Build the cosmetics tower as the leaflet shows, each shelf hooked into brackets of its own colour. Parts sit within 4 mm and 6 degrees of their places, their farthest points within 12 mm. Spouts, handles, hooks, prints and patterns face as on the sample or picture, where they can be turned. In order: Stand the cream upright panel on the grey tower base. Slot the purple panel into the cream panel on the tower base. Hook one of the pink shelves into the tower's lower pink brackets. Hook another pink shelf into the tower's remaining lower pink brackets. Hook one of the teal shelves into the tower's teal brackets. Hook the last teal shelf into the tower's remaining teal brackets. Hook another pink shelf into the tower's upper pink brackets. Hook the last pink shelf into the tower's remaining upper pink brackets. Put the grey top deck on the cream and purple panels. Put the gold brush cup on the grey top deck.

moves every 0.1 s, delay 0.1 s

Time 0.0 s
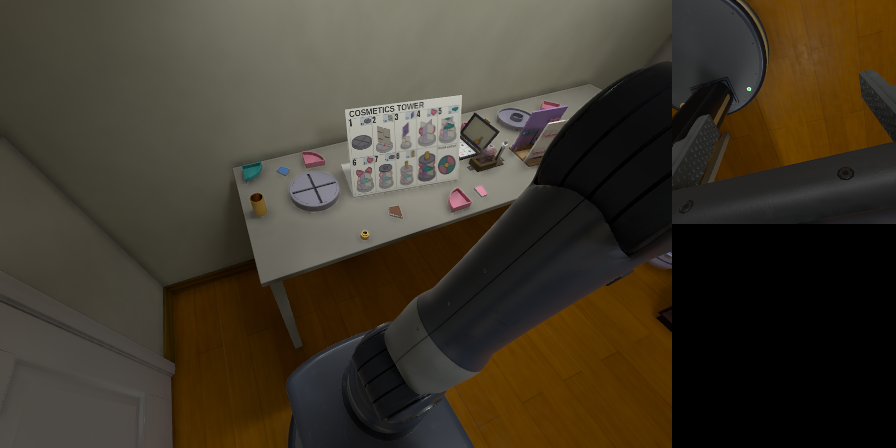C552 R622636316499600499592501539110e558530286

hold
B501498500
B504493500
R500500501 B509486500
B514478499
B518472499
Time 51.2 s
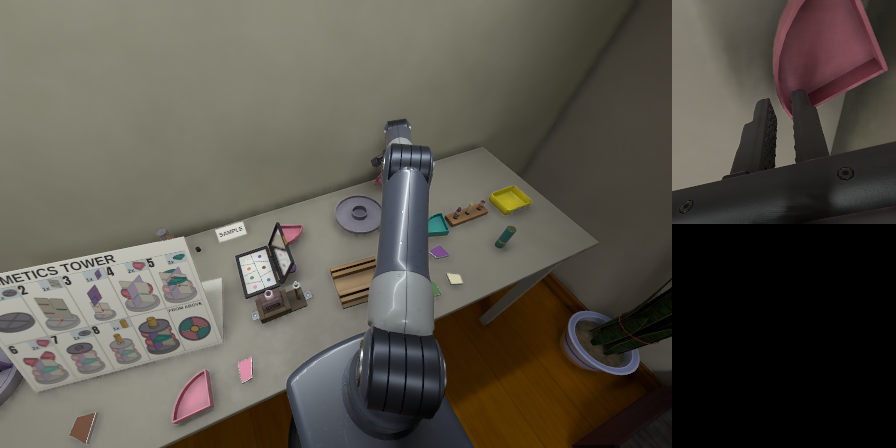C552 R566685449522596516438501579015e542596361

R500506499
hold
hold
R500499499500500500485
hold
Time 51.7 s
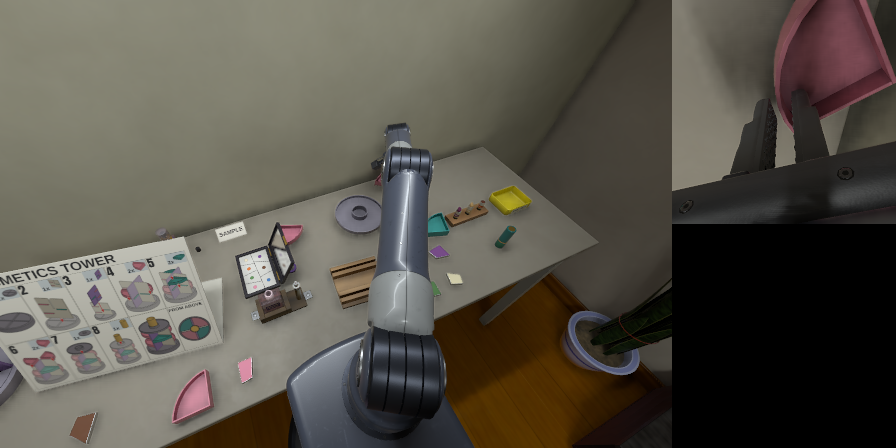C552 R566688449521596516438501579014e543598361

R500499499
hold
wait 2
R500492499
R500485499
R499474497500498500500
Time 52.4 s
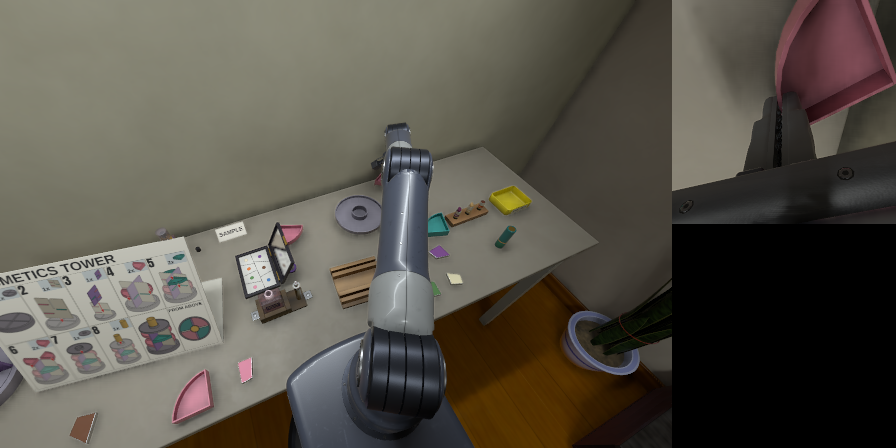C552 R566687449522596516438501579002e543597361

R496467493500496500500
R489462484500494500500
R483461474499492501500
R478466465499491501500
R475473460499491501500
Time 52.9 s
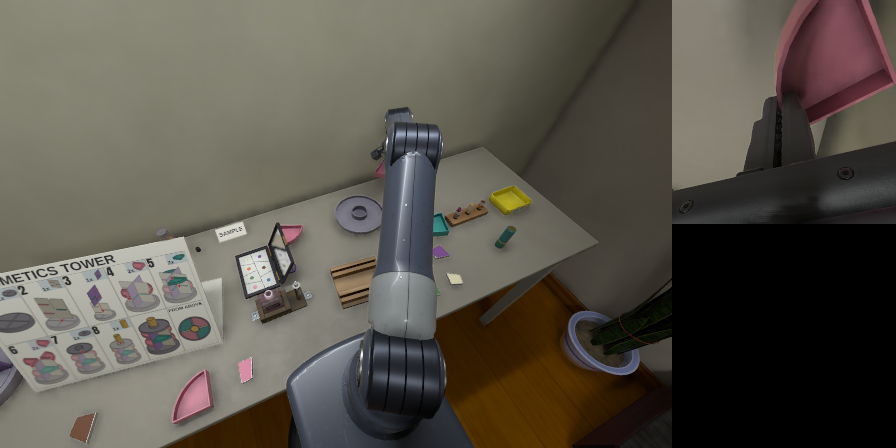C552 R562670443520596517431501573002e541578355

R473479458499491500500
R472482456499491500500
R472484455499492501500
R472485456499492501500
R472485456499492501500
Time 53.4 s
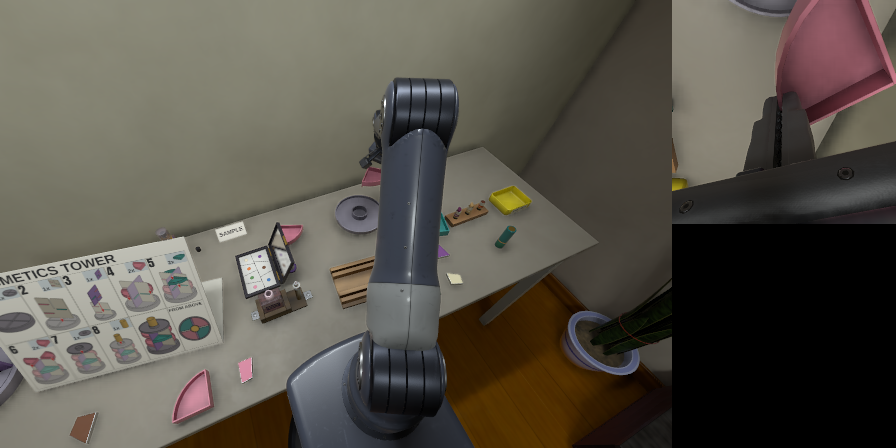C552 R546657418515597520419501559002e533549335

R472485456499492501500
R472484457500492501500
R472485457500491500500
R472484456500491500500
R472484455499492501500
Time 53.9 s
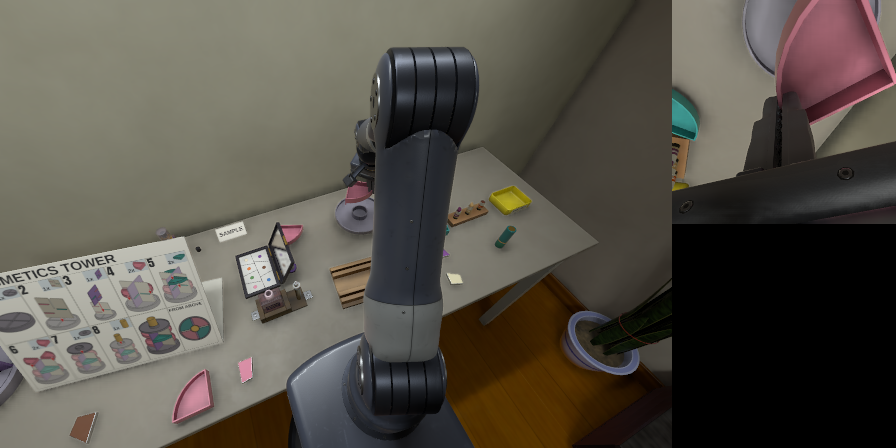C552 R530649395512597522411501545002e527535315

R472484456499492501500
R472485456500492500500
R472485457500492500500
R472484456500491501500
R473484457500491501500
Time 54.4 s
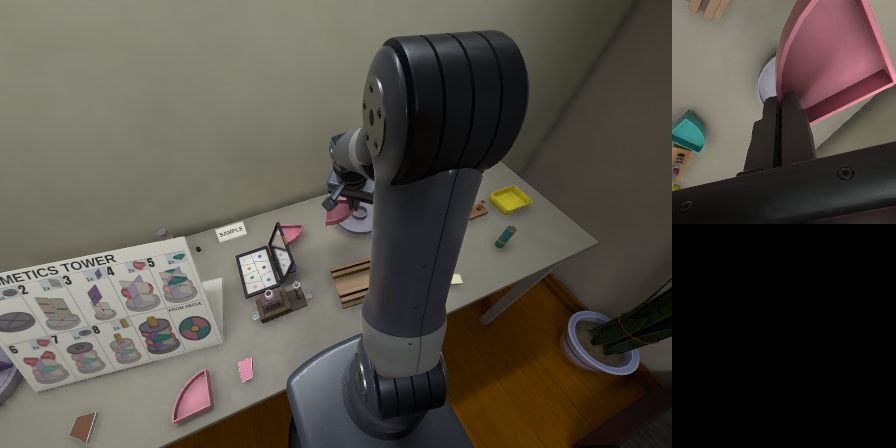C552 R517641374509597524405500532002e525528297

R472484456500492500500
R472485457499492500500
R473485458499492501500
R475486462500492501500
R477487466500493500500
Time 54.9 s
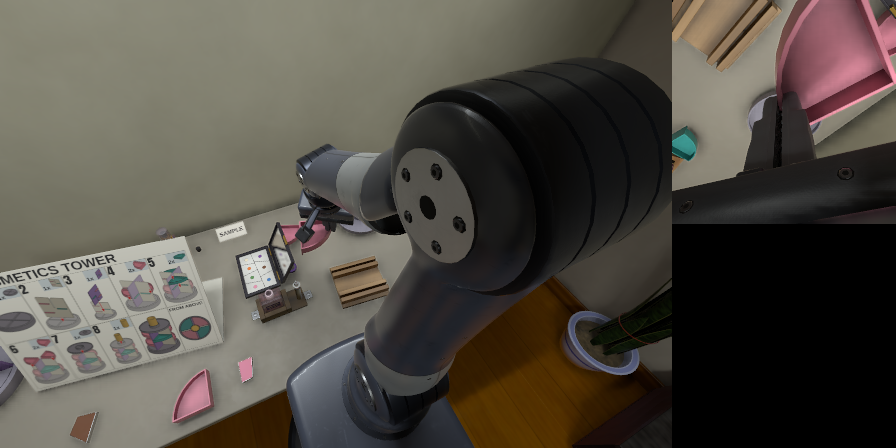C552 R501632348504597526401500516002e531524271

R483490475500495500500
R489494485500497501500
R495497494
hold
hold
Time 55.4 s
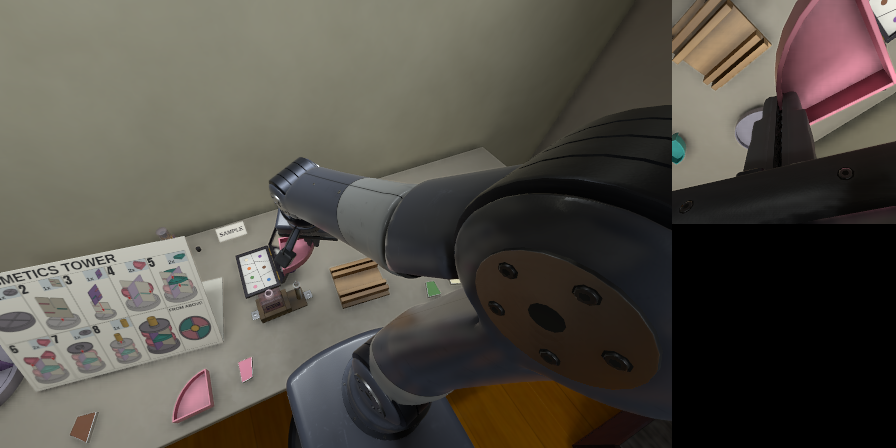C552 R494628339502596527400500509002e535525266

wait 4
R501500501
hold
hold
hold
B500502500
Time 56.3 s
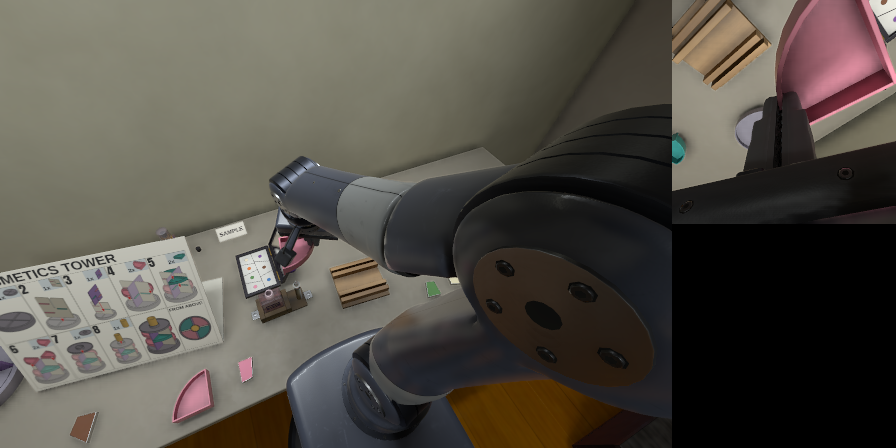C552 R494628339502596526400499509002e535525266

B500506500
R500500500 B500513500
B500520500
B500528500
B500534500
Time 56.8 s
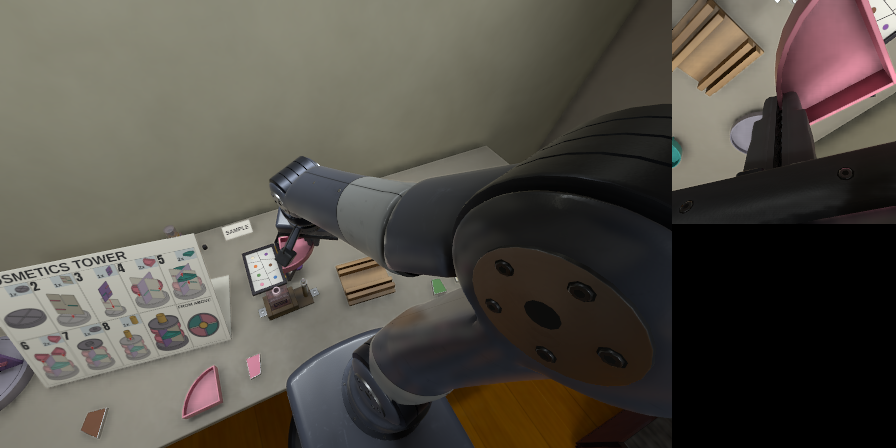C552 R494628339502596526400499509002e536525267

B500539500
B501545500
B501551500
B500556500
B500559500
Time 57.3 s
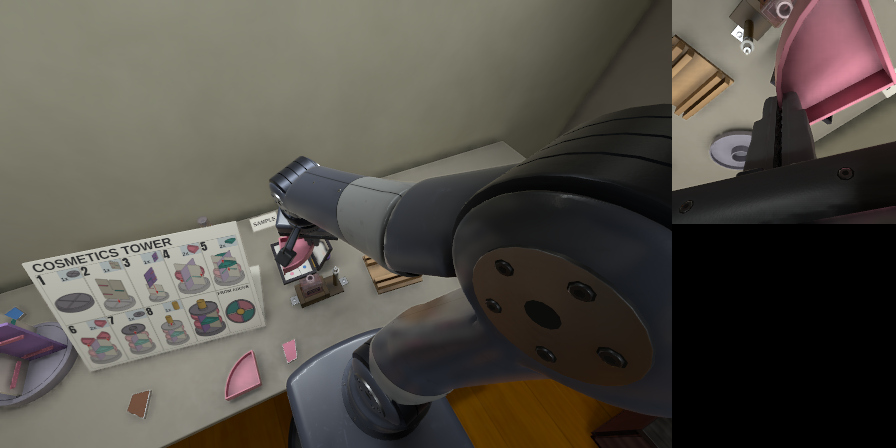C552 R494629339502596526400499509002e535525266

B500563500
B501566500
B501570500
B500572500
B500572500
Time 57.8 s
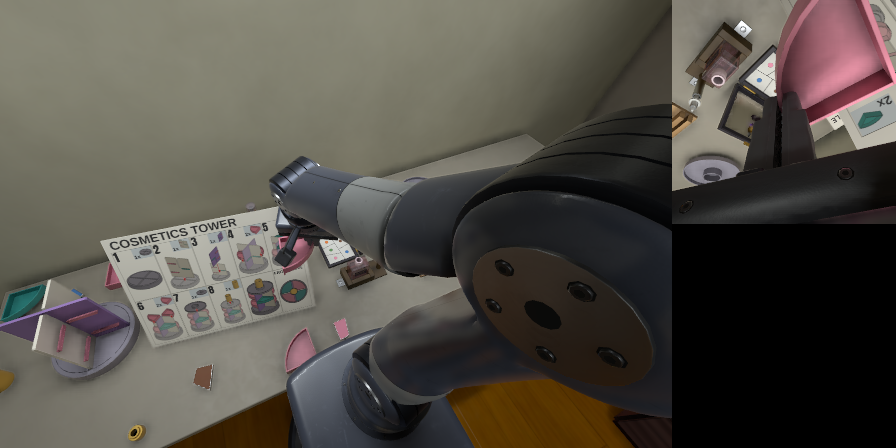C552 R494628339502596526400500509002e539525268

B500573500
B501573500
B501570500
B501569500
B500568500
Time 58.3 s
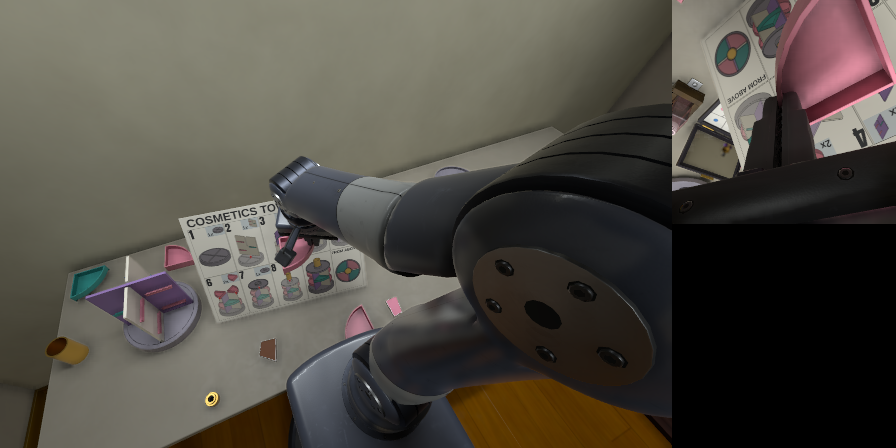C552 R494628339502596526400500509002e535525266

B500566500
B500561500
B501558500
B500553500
B500547500
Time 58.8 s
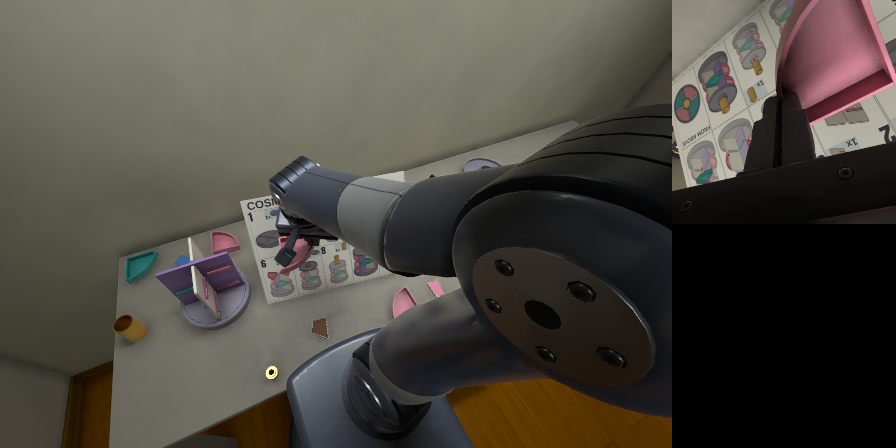C552 R494628339502596526400500509002e536525266

B500542500
B501536500
B500529500
B500522500
B500515500
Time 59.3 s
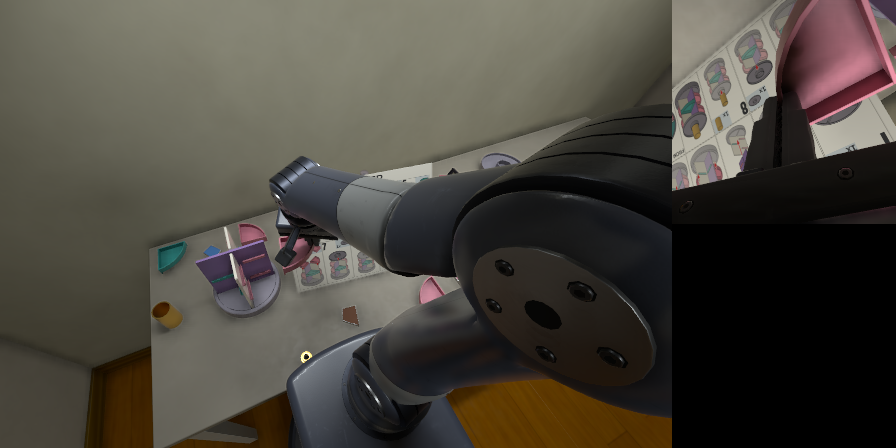C552 R494628339502596526400500509002e537525267

B500509500
hold
hold
hold
R498504500500499500500
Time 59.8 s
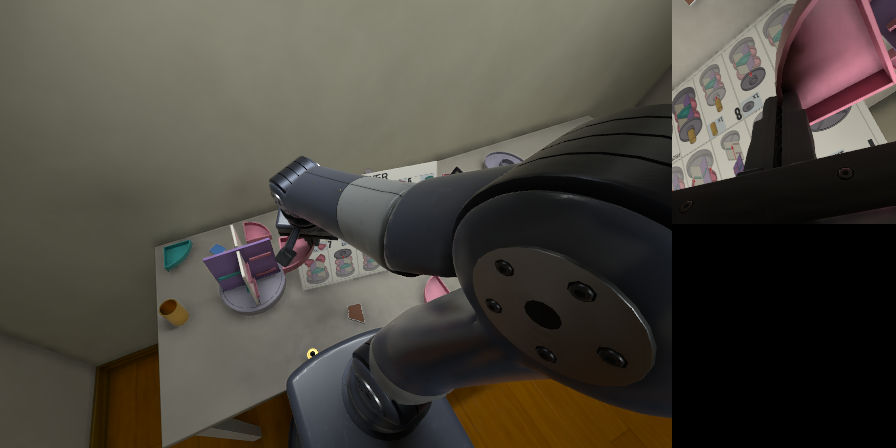C552 R494628339502596526400499509002e535525266

R494510500500497500500
R488520501500495500500
R482529502501493500500
R476536504501493499500
R473540506500493500500
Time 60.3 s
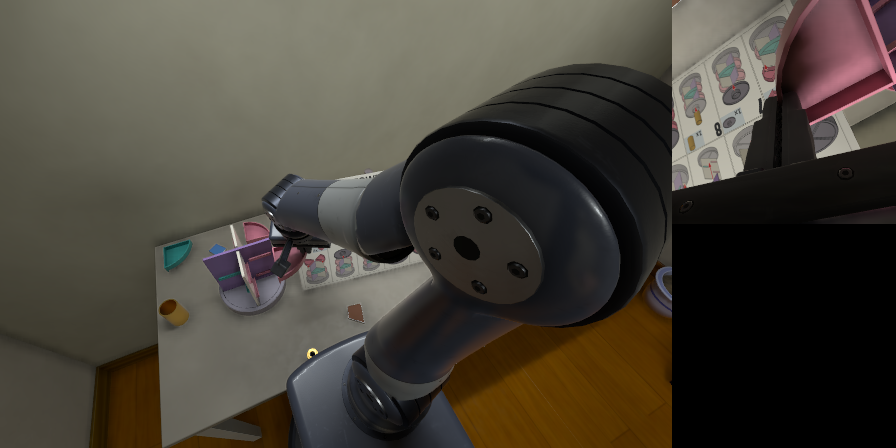C552 R486641340501596527400501500002e526525278

R472540508500494500500
R472539509501496500500
R476533508
R483528506500499501500
R491520504
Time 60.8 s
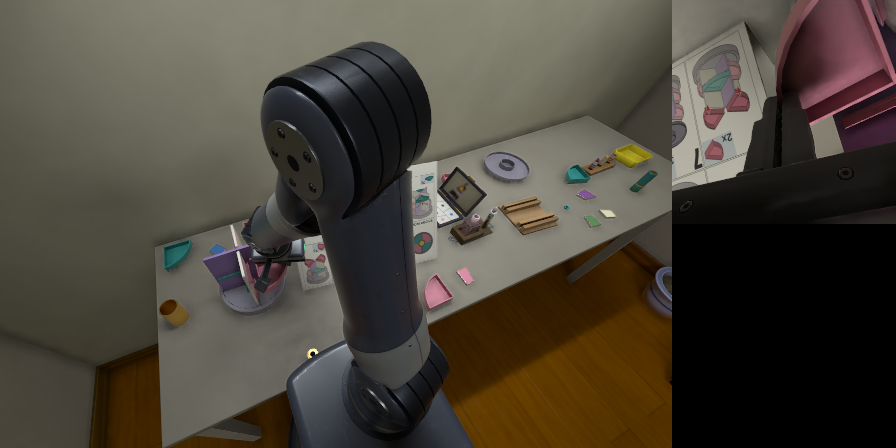C552 R473661343499596527400501493002e505531297

R497513501
R499506500
R500502500
hold
hold
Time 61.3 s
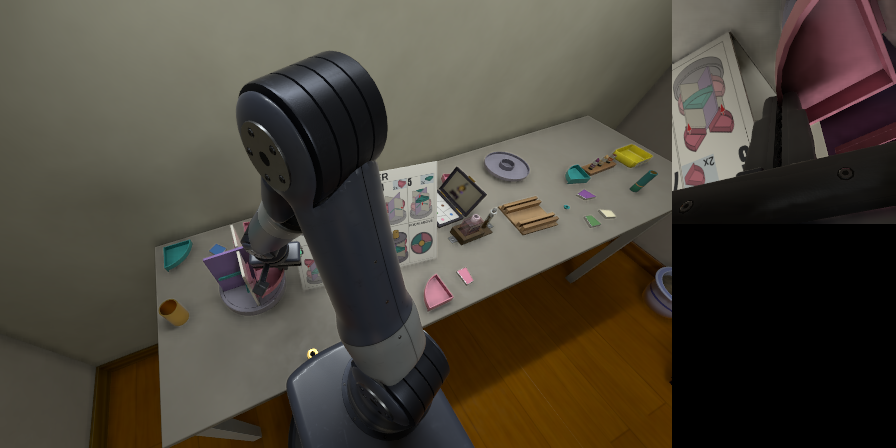C552 R472665344499596527400501493002e502533300

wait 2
R498502501
R494506502
R492509503
R492509503499500500500
R495509502
R498509501
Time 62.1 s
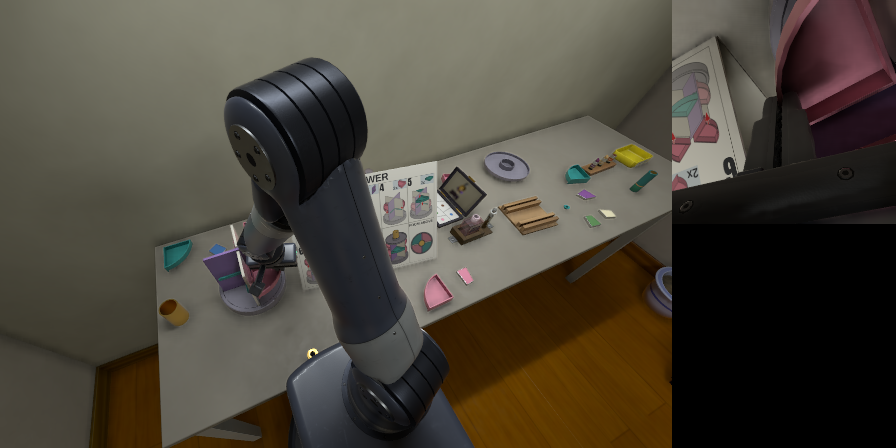C552 R469668345499596527400501493002e498536303

R500507500
R500505500
R501503500
hold
hold
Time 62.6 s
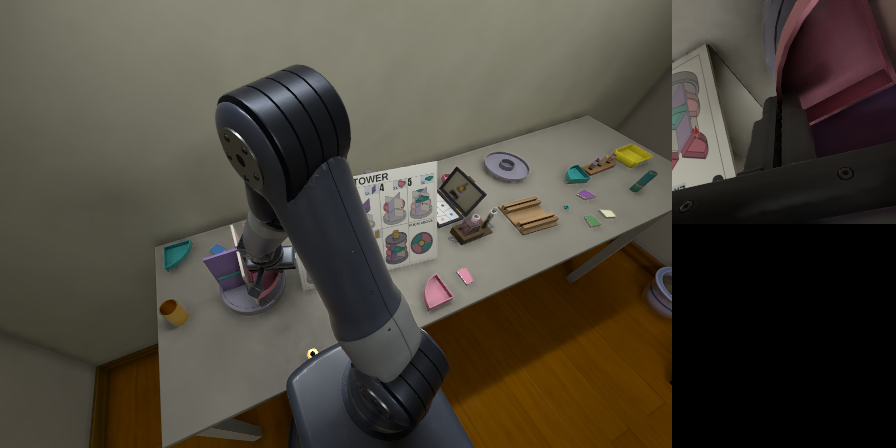C552 R468672345499596527400501493002e495538306

R501500500500500500510
hold
hold
hold
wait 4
R501496500
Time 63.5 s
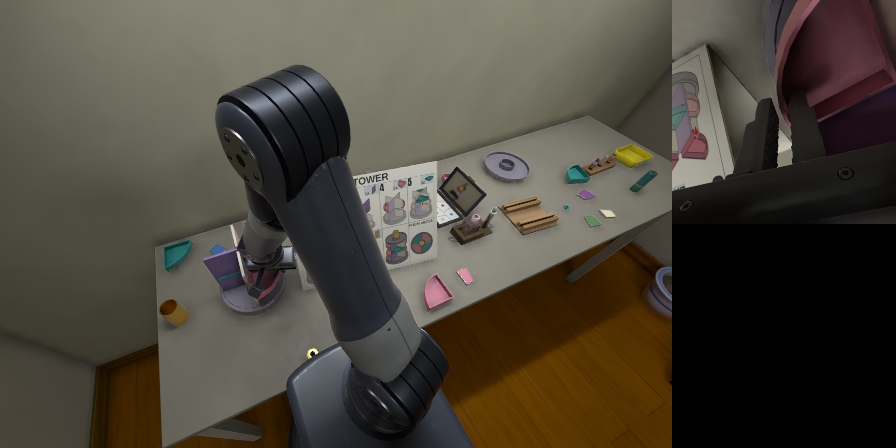C552 R468672345499596527400501493012e495538306

R501490499
R504482498
R510475496
R514471495
R514470494
